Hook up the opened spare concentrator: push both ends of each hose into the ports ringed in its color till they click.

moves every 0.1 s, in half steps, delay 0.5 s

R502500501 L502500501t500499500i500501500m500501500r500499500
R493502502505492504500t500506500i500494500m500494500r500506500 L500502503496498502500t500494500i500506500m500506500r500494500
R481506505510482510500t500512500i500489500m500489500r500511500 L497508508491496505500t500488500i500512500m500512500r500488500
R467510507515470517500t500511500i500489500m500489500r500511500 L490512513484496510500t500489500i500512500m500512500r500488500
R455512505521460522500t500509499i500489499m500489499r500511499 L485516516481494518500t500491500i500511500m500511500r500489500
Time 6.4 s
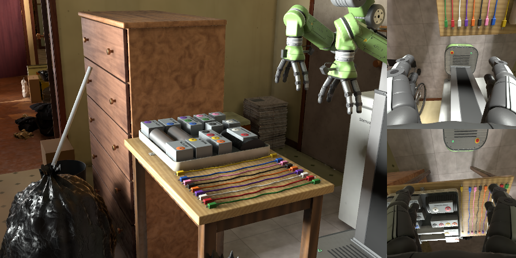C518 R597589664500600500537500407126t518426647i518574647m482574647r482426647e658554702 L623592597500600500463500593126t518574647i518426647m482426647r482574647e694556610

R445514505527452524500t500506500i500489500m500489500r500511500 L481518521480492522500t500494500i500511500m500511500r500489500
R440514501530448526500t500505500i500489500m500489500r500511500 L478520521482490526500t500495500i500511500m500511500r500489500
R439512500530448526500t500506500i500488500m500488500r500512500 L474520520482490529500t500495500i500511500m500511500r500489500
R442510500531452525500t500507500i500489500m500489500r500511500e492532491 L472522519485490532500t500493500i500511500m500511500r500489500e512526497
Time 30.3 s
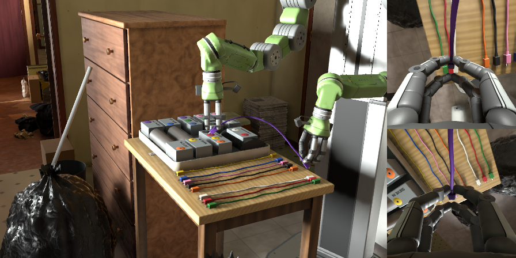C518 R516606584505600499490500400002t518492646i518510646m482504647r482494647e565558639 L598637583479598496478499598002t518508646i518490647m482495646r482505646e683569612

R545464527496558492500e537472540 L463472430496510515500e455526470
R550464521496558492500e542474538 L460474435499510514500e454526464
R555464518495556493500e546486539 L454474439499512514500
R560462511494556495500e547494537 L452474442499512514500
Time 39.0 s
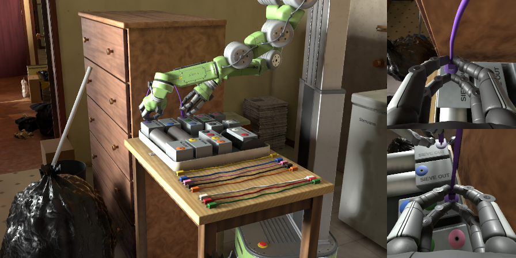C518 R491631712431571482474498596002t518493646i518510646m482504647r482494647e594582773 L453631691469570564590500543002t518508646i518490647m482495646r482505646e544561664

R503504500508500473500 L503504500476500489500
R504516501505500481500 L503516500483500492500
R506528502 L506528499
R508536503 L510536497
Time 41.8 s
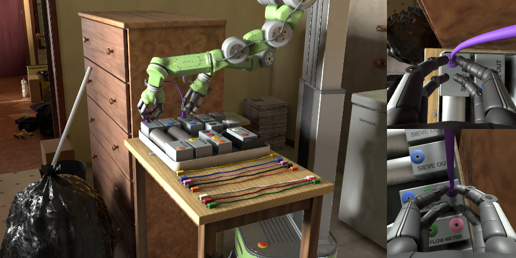C518 R494630713455588488474499596012t519486646i518513646m482512646r482488646e585579766 L453630689479588542590501543012t519515646i518486646m482487646r482513646e542557669

R521486506513456474500e463492479 L560504499489486491500
R516482505513454477500 L555508511491486493500
R510476503513454480500 L555512518491486493500
R506472505514452483500 L554516519491484493500
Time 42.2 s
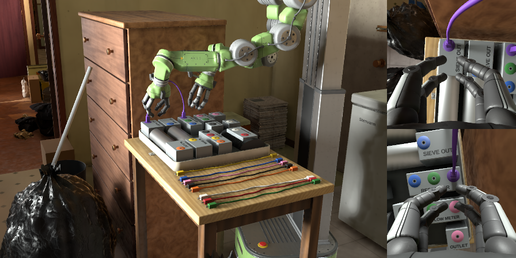C518 R503625715464593487465500594014t518485647i518515647m482514647r482485646e588577769 L461622680479590538588501547017t519517646i518484647m482485646r482516647e549559667

R501476508515452484500 L556520519491484493500
R494480511516452487500 L559524516489484491500
R487490513513462490500 L554524509489484491500e538516510
R486498512509472495500 L542520502493486492500e528514507
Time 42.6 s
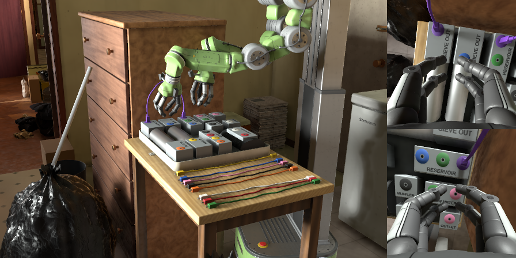C518 R508622716485598488438500579014t519485647i518515647m482514647r482485646e582575766 L473623680480594529583501556017t519516646i518484647m482484646r482516647e561563670

R491504508505486497500 L523510500497492495500
R496500505503494500500
L503500500
hold
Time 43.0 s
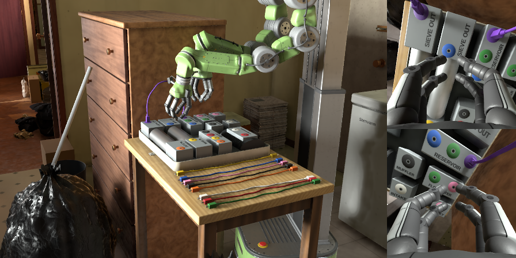C518 R508617718498600495416500554014t519485647i518515647m482514647r482485646e575571761 L484627683482597519576501565017t519516646i518484647m482484646r482516647e571566673

R503500500
L502498501 B500503506
B500510517
B500517531
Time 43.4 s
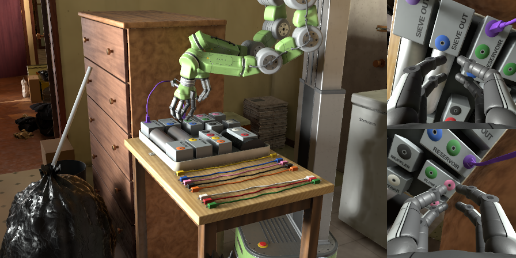C518 R506617719500600499411500546014t519485647i518515647m482514647r482485646e571570759 L488629683484597516573500569017t519516646i518484647m482484646r482516647e575568674

B499524544
B498530555
B498536564
B498540571
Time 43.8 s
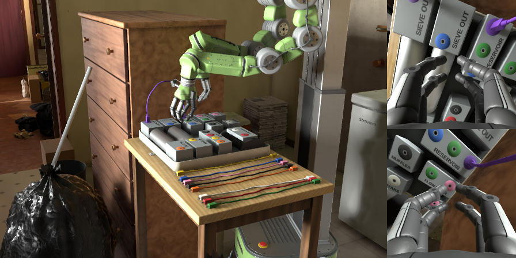C518 R506618718500600499411500545014t519485647i518515647m482514647r482485646e571570759 L489629681484597516572500569017t519516646i518484647m482484646r482516647e575568673

B497542577
B496544580
B496544581
B497544580
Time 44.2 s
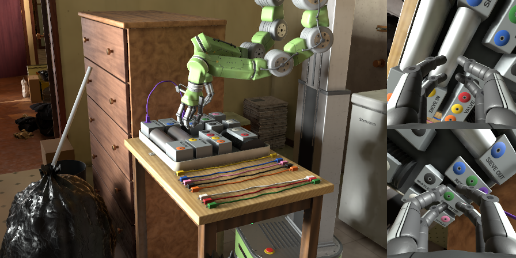C518 R509618693500600499406500533014t519485647i518515647m482514647r482485646e569570744 L497629654483598514562500578017t519516646i518484647m482484646r482516647e583568660

B497542577
B497539571
B498535563
B498529554
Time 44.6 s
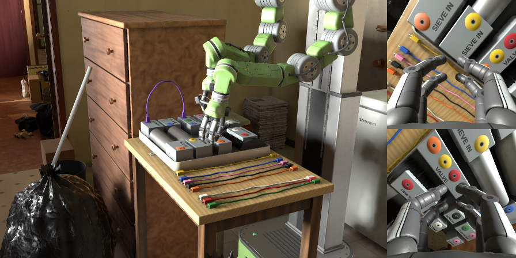C518 R523618653500600499401500511014t519485647i518515647m482514647r482485646e569570717 L519629612480597510544500590017t519516646i518484647m482484646r482516647e601568638

B499523543
B499516531
B500510517
hold
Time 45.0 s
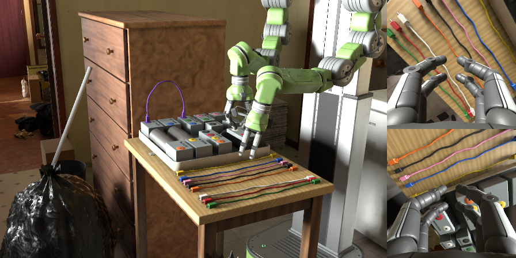C518 R544618617500600499401500490014t519485647i518515647m482514647r482485646e576570690 L549630577478597506523500597017t519516646i518484647m482484646r482516647e624568619

hold
hold
hold
hold
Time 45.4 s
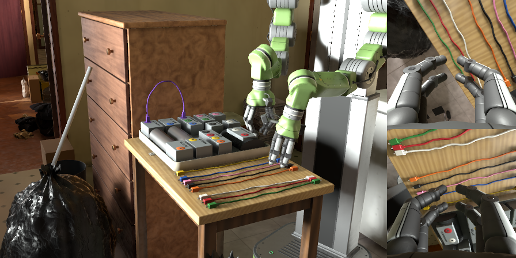C518 R558618601500600499402500479014t519485647i518515647m482514647r482485646e582570675 L568629562477597503512500599017t519516646i518484647m482484646r482516647e639568611

hold
R487494500500494500500 L511506524499494494500
R466492501500486500500 L518512552498486486500
R444494507499478502500 L524516583499476476500
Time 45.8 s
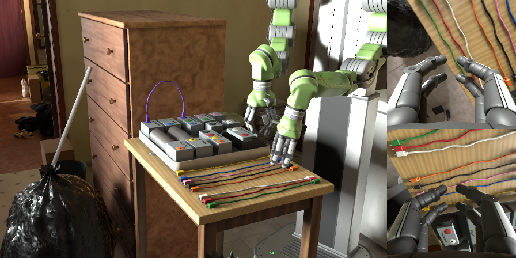C518 R558618601501600499402500478014t519485647i518515647m482514647r482485646e583570673 L568629562478597503512500599017t519516646i518484647m482484646r482516647e641568610

R433498514499472502500 L525514601500470467500
R430506521498468499500 L526512615503468461500
R431512527498466499500 L524506615505468461500
R432514525497466500500 L525506614507468462500
